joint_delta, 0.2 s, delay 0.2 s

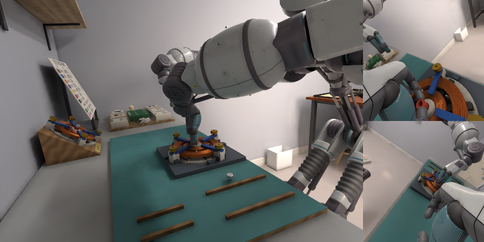R joints 147 69 -118 105 132 -65 -66, 640 -316 124, 0 1 -100, -1 100 1, 17, tips 24 32 133, 25 84 135, 9 54 92. L joints 131 35 -108 96 134 -57 -68, 679 0 62, -2 -4 -100, 37 93 -4, 5, tips 23 -39 132, 27 -73 135, 9 -55 79. Torso joints 365. Base. Camera 923 626 313, -30 -92 -25, -94 33 -9

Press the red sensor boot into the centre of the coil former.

R500499500500500500500499t499501500i500500500m500500500 L497500500499499501499495t500501500i500501500m500500501 B500500500
